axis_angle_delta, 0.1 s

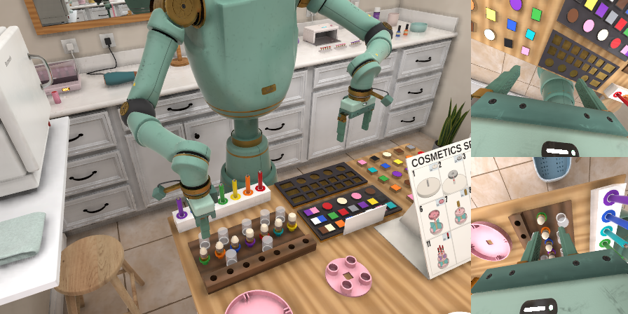R 399 -420 116, -1 0 -100, -98 18 1, 35. L 377 162 171, -1 0 -100, 0 -100 0, 110. Base. Camera 951 -650 713, -71 44 -55, 56 83 -6

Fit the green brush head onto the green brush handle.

right position: 1.4 -1.4 -1.4; rotation: -0.37 -0.88 -0.28 0.7
left position: 0.0 0.0 0.0
base: 0.0 0.0 0.0
